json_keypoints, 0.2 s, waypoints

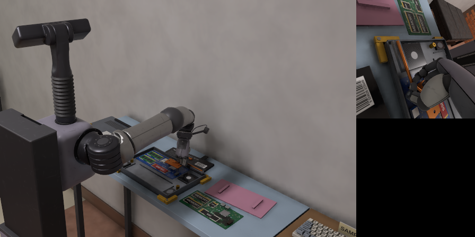R 553 -99 36, 23 7 -97, -89 -38 -24, 0, tips 14 32 89, 16 44 91, 6 38 53, -8 36 46. Base. Camera -699 -1060 991, 70 57 -43, 64 -77 3
{"arm": {"points": [525.0, -107.6, 152.6, 561.8, -95.5, 38.6, 544.0, -103.2, 33.8], "thumb": [14.2, 32.2, 89.4], "index": [16.0, 43.9, 91.3], "middle": [5.5, 37.6, 53.2], "ring": [-8.4, 35.9, 46.3]}, "base": [0.0, 0.0, 0.000]}

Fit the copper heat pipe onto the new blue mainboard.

{"arm": {"points": [529.8, -107.5, 149.1, 562.6, -95.9, 33.8, 543.9, -103.2, 29.6], "thumb": [16.5, 44.7, 81.5], "index": [18.9, 30.9, 81.3], "middle": [5.5, 37.6, 53.1], "ring": [-8.4, 36.0, 46.3]}}
